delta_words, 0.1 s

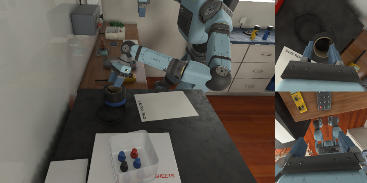R 38 259 1186, 0 100 0, -5 0 100, 94. L -88 474 692, -37 88 -29, -54 6 84, 44. Camera 604, 3 61 80, 100 -5 0

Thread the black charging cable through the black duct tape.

R right 0 L left 21 up 14 away 19 tipaway 1 ccw 6 tipleft 1
